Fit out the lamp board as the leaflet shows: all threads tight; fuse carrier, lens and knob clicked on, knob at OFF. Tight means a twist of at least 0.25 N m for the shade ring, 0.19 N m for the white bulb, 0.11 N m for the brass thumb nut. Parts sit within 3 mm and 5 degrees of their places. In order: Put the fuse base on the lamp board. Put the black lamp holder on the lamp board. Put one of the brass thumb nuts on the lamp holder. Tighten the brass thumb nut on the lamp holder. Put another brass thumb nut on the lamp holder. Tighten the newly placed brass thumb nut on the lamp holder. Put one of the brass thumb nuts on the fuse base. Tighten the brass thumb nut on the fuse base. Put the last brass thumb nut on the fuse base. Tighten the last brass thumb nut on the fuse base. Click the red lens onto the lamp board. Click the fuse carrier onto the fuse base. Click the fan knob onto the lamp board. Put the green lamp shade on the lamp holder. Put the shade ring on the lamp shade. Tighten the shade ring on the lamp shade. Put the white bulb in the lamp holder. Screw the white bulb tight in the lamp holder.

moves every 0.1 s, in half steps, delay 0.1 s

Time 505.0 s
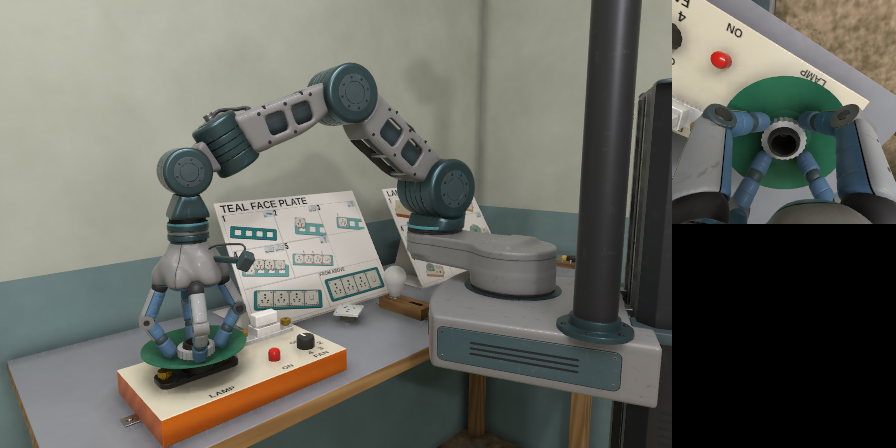C509 R445572418500600500415500448055t500464656i537500657m500537657r464500656e503478450

R500500498500380500500e502506502
R500500498500380500500t500502500r503500499
R500500500500382500500
R500500498500382500500
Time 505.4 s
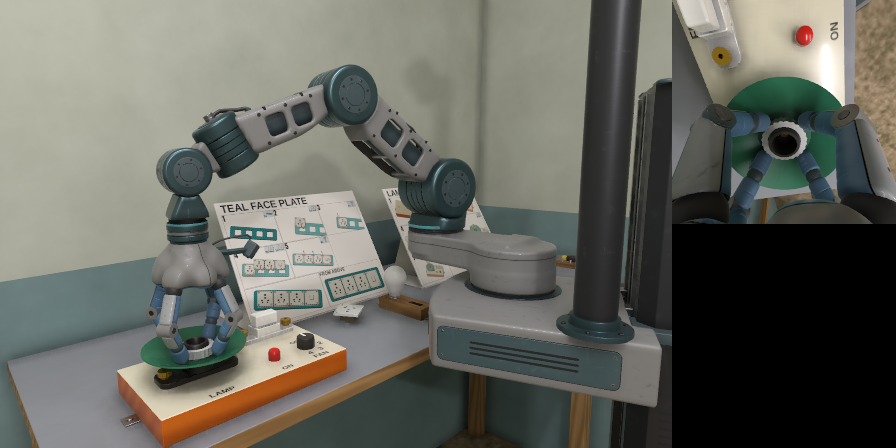C509 R445572418500600500486500401054t500464655i537500657m500537657r464500656e503479451

R500500498500382500500t500502500
R500500498500382502500i499500499e502506500
R500500500500382502500i498500499m500499499
R502500500500382500500t500503499
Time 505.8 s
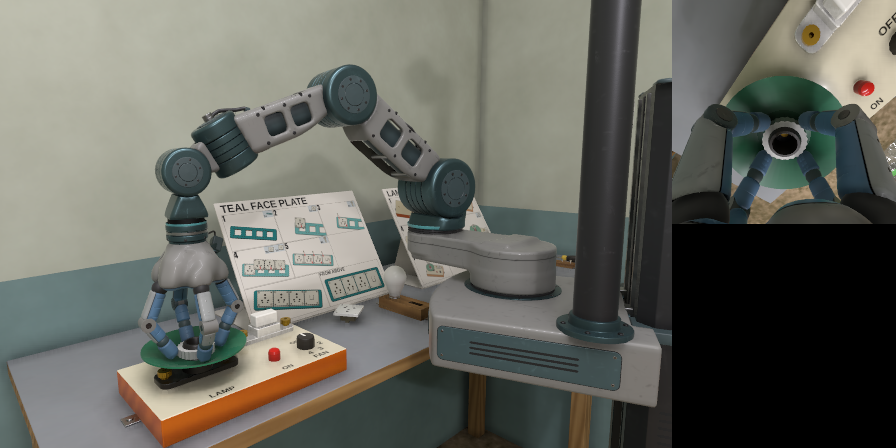C509 R445572418500600500567500426054t500465656i538500657m500537657r465500656e503479451

R502500500502382500500
R502500500500388500500
R502500500500430500500m500498500
R500500500500474500500t500502500i497500500
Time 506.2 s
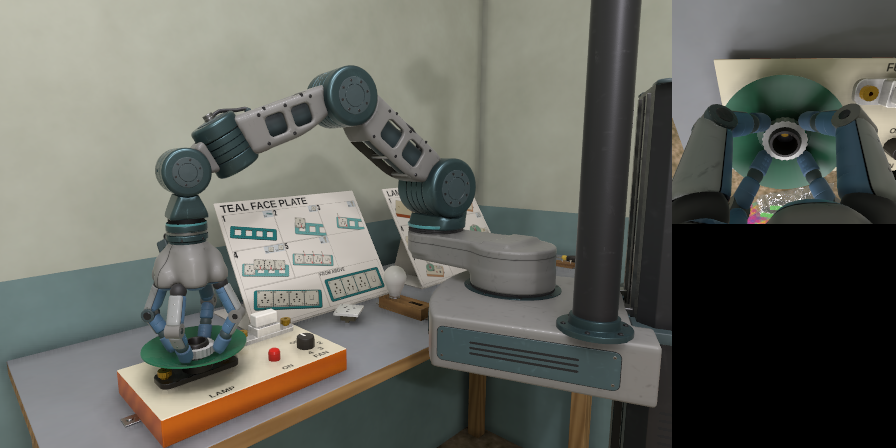C509 R445572418500600500600500503054t500465656i537500656m500537656r465500656e503479451

hold
Rr502500500
Ri494500499m500494499r504500500
Rt500512496i479500493m500479493r520500493
Rt500522491i465500484m500465484r534500484
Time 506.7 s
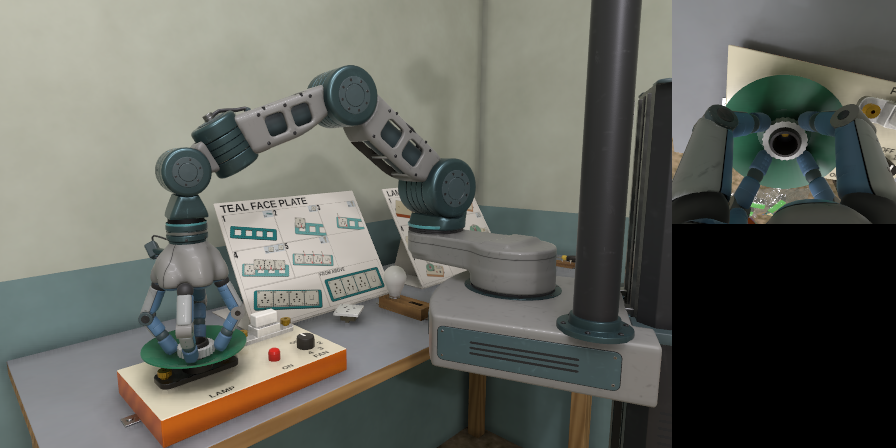C509 R445572418500600500599500514051t500466656i536500657m500536657r466500656e503479450

Rt500524489i462500480m500462480r537500480
R500500502500506500500t500522490i464500481m500465482r534500482
R500500502500534500500t500519492i466500483m500467484r531500484e507506505
R500500502500566500500i468500485m500468485r530500485
R500500502500594500500t500518493i469500485m500469485r529500486
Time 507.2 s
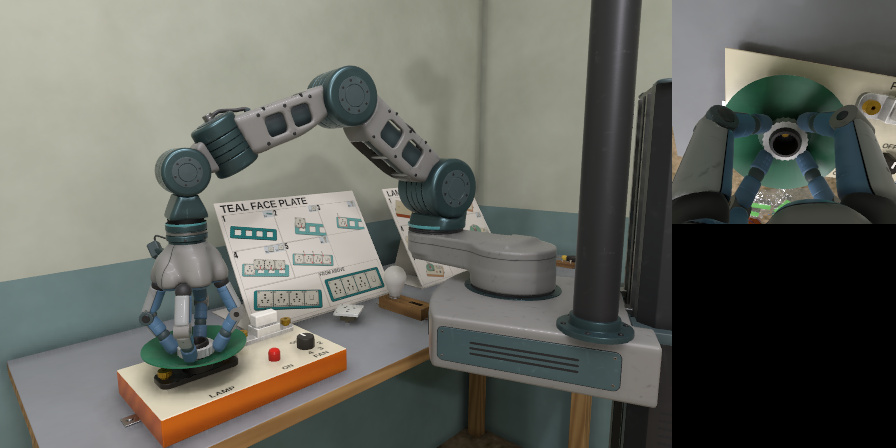C509 R445572418500600500600500504049t500467655i535500657m500535656r467500656e503480451

R500500502500610500500t500517493m500469486
R502500502500618502500i470500486m500470486r528500486
R502500502500618500500
R502500502500618500500e500500500
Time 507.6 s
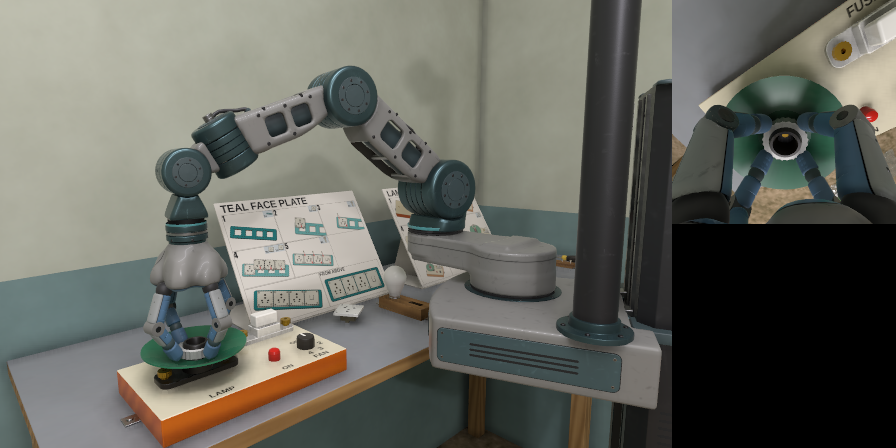C509 R445573418500600500581500442050t500467655i535500657m500535656r467500656e503479451

R502500502500618500500
R502500502500618500500
R502500502500618500500
R502500500500620500500e504502502
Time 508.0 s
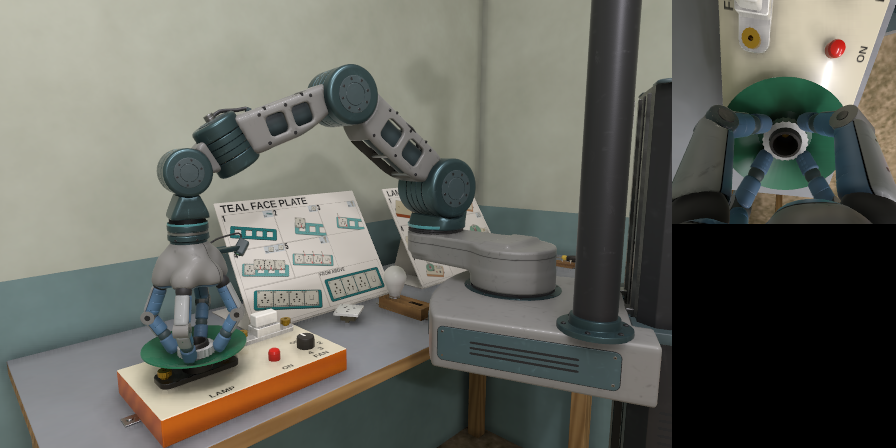C509 R445573418500600500496500400050t500467655i535500657m500536656r467500656e503478451

R502500500500620500500
R502500500500618500500
R502500500500618500500
R502500500498618500500
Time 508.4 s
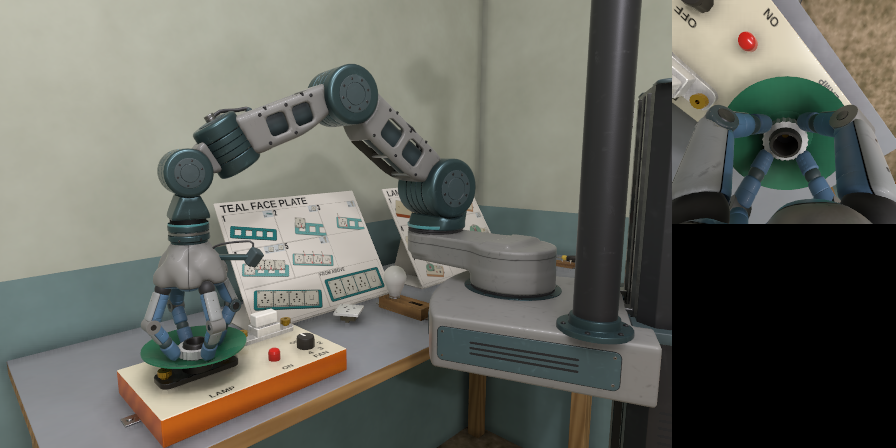C509 R445573418500600500427500431050t500467655i535500657m500536656r467500656e503478451

R502500500498618500500
R500500500500618500500e500504500
R500500498500618500500
R500500500498618500500
